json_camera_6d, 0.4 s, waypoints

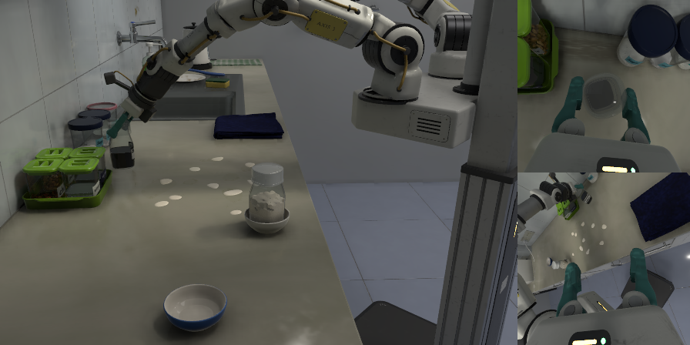R 154 -393 1301, -69 72 -1, 5 6 100, 72. L -342 -109 1191, -64 68 36, 15 -36 92, 55. Camera 426, 0 -93 -36
{"right": {"position": [0.154, -0.393, 1.301], "rotation": [-0.718, -0.692, 0.079, 0.053, 0.060, 0.997], "gripper": 0.072}, "left": {"position": [-0.342, -0.109, 1.191], "rotation": [-0.754, -0.644, -0.127, 0.148, -0.356, 0.923], "gripper": 0.055}}

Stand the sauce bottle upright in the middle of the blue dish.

{"right": {"position": [0.154, -0.393, 1.301], "rotation": [-0.717, -0.692, 0.078, 0.052, 0.059, 0.997], "gripper": 0.072}, "left": {"position": [-0.334, -0.128, 1.170], "rotation": [-0.757, -0.639, -0.136, 0.135, -0.357, 0.924], "gripper": 0.045}}
